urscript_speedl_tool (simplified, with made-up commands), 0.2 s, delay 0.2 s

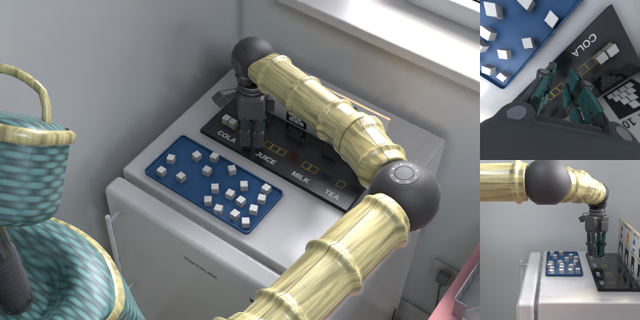R 24 1326 1211, 1 100 1, 12 -1 99, 24. Base. Camera 2236, 0 76 65, 100 0 0

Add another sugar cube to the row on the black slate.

speedl(in_tool([-0.033, -0.108, 0.008, 0.01, 0.00, -1.00]), a=5)
rq_move(201)
set_base([0.000, 0.000, 0.00])
